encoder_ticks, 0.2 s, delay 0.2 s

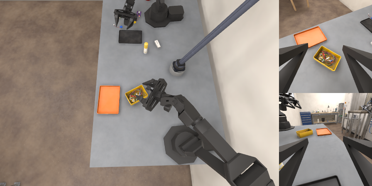R joints 4 3 150 110 76 23, 340 -262 144, 34 94 -6, 94 -34 4, 66. L joints 63 -29 133 143 -33 49, 273 196 217, 61 -49 -63, -62 -79 1, 65. Camera 316 414 847, -5 -31 -95, -99 11 2
2098,2084,3754,3304,2915,2308,66,2765,1716,3567,3678,1677,2604,65

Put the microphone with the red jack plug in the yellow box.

2098,2084,3754,3304,2915,2308,66,2783,1632,3578,3701,1660,2543,65
